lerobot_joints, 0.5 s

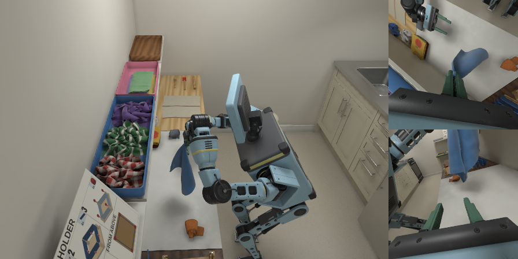R joints 62 53 -24 119 118 -63 -50, 443 -145 159, 1 95 -31, 100 -1 -1, 50. L joints 142 24 -58 92 103 -103 -89, 483 57 413, 24 -36 -90, -20 89 -41, 3. Torso joints 315. Base. Camera 520 1128 1348, -5 -78 -62, -100 5 2
{"right_j1.pos": 62.2, "right_j2.pos": 52.8, "right_j3.pos": -24.5, "right_j4.pos": 118.5, "right_j5.pos": 118.5, "right_j6.pos": -63.0, "right_j7.pos": -50.4, "right_grip.pos": 45, "left_j1.pos": 142.1, "left_j2.pos": 24.0, "left_j3.pos": -57.9, "left_j4.pos": 92.4, "left_j5.pos": 103.0, "left_j6.pos": -103.1, "left_j7.pos": -88.5, "left_grip.pos": 3, "t1.pos": 314.6, "forward.pos": 0.0, "left.pos": 0.0, "turn_left.pos": 0.0}

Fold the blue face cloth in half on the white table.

{"right_j1.pos": 62.2, "right_j2.pos": 52.8, "right_j3.pos": -24.5, "right_j4.pos": 118.5, "right_j5.pos": 118.5, "right_j6.pos": -63.0, "right_j7.pos": -50.4, "right_grip.pos": 45, "left_j1.pos": 142.1, "left_j2.pos": 24.0, "left_j3.pos": -57.9, "left_j4.pos": 92.4, "left_j5.pos": 103.0, "left_j6.pos": -103.1, "left_j7.pos": -88.5, "left_grip.pos": 4, "t1.pos": 314.6, "forward.pos": 0.0, "left.pos": -0.2, "turn_left.pos": 0.0}
